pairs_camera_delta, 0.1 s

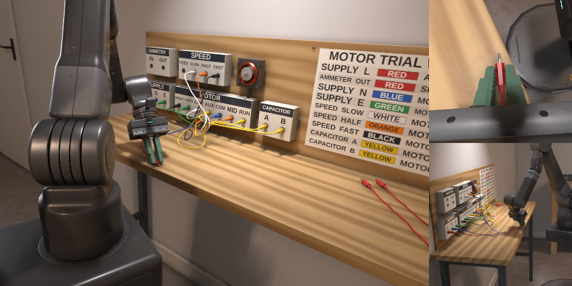R -168 48 873, 27 95 -17, -84 15 -52, 12. Base. Camera 1187, 5 -94 -34

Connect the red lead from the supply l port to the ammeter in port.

position x=+3 y=-15 z=+5 rotation rx=+0.0 ry=-0.5 rz=-0.2 grip=-11 | base forward=+0 left=+0 turn_left=+0.0
